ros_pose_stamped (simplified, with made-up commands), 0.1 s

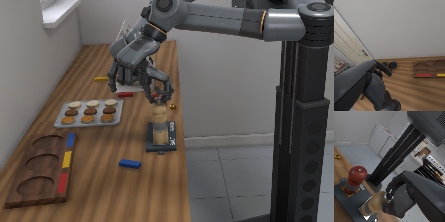R 459 19 1036, -1 1 -100, -100 3 1, 28, tips 17 24 123, 26 70 124, 6 69 124, -13 40 66. L 601 338 1221, 7 -19 -98, -91 -42 1, 46, tips 17 -4 124, 27 -88 125, 6 -44 75, -13 -40 66. Base. Camera 751 1391 1610, -21 -89 -41, -97 25 -6
right_pose: {position: {x: 0.4594, y: 0.0192, z: 1.0361}, orientation: {x: -0.698, y: 0.716, z: 0.007, w: 0.002}}
right_gripper: {position: 0.0285}
right_thumb: {thumb_x: 0.0169, thumb_y: 0.0241, thumb_z: 0.1233}
right_index: {index_x: 0.0256, index_y: 0.0695, index_z: 0.1243}
right_middle: {middle_x: 0.0056, middle_y: 0.0687, middle_z: 0.1243}
right_ring: {ring_x: -0.0131, ring_y: 0.0404, ring_z: 0.0665}
left_pose: {position: {x: 0.6006, y: 0.3382, z: 1.2210}, orientation: {x: 0.838, y: -0.536, z: 0.083, w: 0.062}}
left_gripper: {position: 0.0458}
left_thumb: {thumb_x: 0.0167, thumb_y: -0.0035, thumb_z: 0.1236}
left_index: {index_x: 0.0273, index_y: -0.0880, index_z: 0.1249}
left_middle: {middle_x: 0.0056, middle_y: -0.0437, middle_z: 0.0748}
left_ring: {ring_x: -0.0131, ring_y: -0.0404, ring_z: 0.0664}
base: {forward: 0.0000, left: 0.0000, turn_left: 0.000}

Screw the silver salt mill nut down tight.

right_pose: {position: {x: 0.4587, y: 0.0195, z: 1.0359}, orientation: {x: -0.752, y: 0.659, z: 0.001, w: -0.001}}
right_gripper: {position: 0.0283}
right_thumb: {thumb_x: 0.0170, thumb_y: 0.0244, thumb_z: 0.1233}
right_index: {index_x: 0.0255, index_y: 0.0696, index_z: 0.1242}
right_middle: {middle_x: 0.0056, middle_y: 0.0695, middle_z: 0.1238}
right_ring: {ring_x: -0.0133, ring_y: 0.0402, ring_z: 0.0658}
left_pose: {position: {x: 0.6003, y: 0.3373, z: 1.2214}, orientation: {x: 0.838, y: -0.536, z: 0.083, w: 0.062}}
left_gripper: {position: 0.0456}
left_thumb: {thumb_x: 0.0167, thumb_y: -0.0032, thumb_z: 0.1236}
left_index: {index_x: 0.0273, index_y: -0.0877, index_z: 0.1249}
left_middle: {middle_x: 0.0056, middle_y: -0.0437, middle_z: 0.0749}
left_ring: {ring_x: -0.0132, ring_y: -0.0404, ring_z: 0.0665}
base: {forward: -0.0001, left: 0.0000, turn_left: 0.000}
